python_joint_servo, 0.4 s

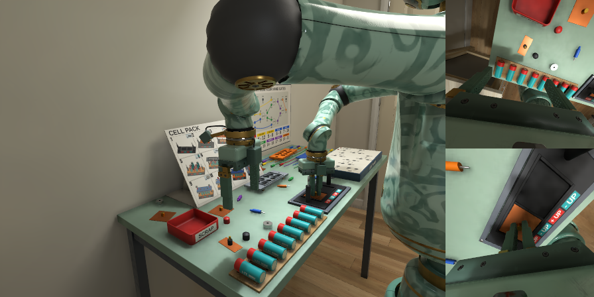R joints 89 34 -116 120 -135 80 -60, 354 -132 27, -1 0 -100, -79 -62 1, 11. L joints 110 57 -113 119 117 -90 88, 418 259 156, 0 0 -100, 0 -100 0, 110. Torso joints 327. Base. Camera 140 712 388, 57 -79 -22, -82 -58 -5
right.servo_j([1.560, 0.591, -2.025, 2.086, -2.349, 1.399, -1.039])
right.gripper.move(0.011)
left.servo_j([1.918, 0.990, -1.977, 2.076, 2.037, -1.576, 1.529])
left.gripper.move(0.110)
torso.move(0.327)
base.move(0.000, 0.000, 0.000)

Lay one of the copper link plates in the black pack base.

right.servo_j([1.558, 0.590, -2.025, 2.083, -2.349, 1.397, -1.040])
right.gripper.move(0.022)
